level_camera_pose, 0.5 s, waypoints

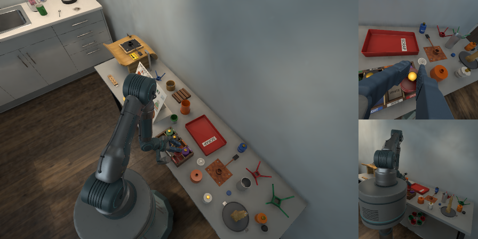R 23 1077 444, 75 65 11, 14 0 -99, 19. Base. Camera 2090, 2 85 53, 100 -2 0
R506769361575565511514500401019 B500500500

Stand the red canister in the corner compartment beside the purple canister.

R507780358575565509512500401000
